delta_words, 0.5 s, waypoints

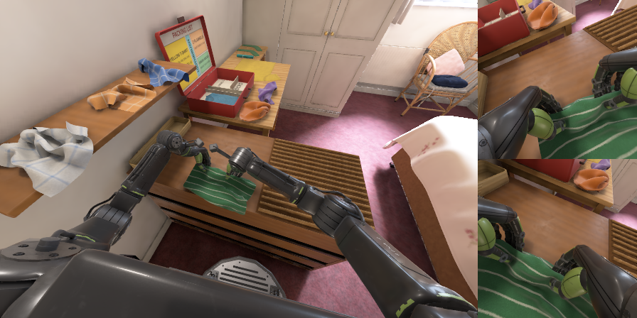R -45 587 396, -37 92 -13, 30 25 92, 10, tips 16 35 124, 21 60 125, 4 60 125, -13 63 121, -27 57 109. L -149 582 435, 23 92 -31, -30 -23 -92, 11, tips 15 -34 124, 21 -60 125, 4 -60 125, -13 -63 122, -28 -57 109. Base. Head 12 50. Camera 1314, 0 77 64, 100 0 0

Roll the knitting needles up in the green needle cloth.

R left 1 up 7 near 1 tipnear 4 tipleft 1 close 10t501515495i500490497m500495498r500500500l500500500 L left 1 up 7 near 3 tipnear 5 tipleft 2 close 11t500493498i499504499m500503499r500502500l501500500 B500500500 E499500
